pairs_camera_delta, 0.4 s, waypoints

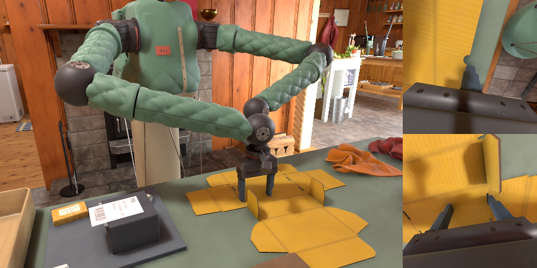R 164 183 846, 2 94 33, -95 12 -28, 80. L 189 114 1028, 1 94 34, -31 -32 90, 0. Base. Camera 470, -1 -94 -33

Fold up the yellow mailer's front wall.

R: position x=+0 y=+16 z=+7 rotation rx=+0.0 ry=-0.4 rz=-0.2 grip=+1 | L: position x=+9 y=-23 z=-33 rotation rx=-0.2 ry=-0.1 rz=-0.1 grip=+1 | base forward=+0 left=+0 turn_left=+0.0
